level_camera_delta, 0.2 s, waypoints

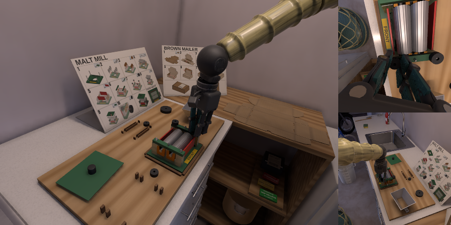R 131 346 512, 0 100 0, -56 0 83, 20. Base. Camera 1363, 4 50 87, 100 -9 0

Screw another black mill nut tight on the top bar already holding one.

R499499500500500500480 B500500500
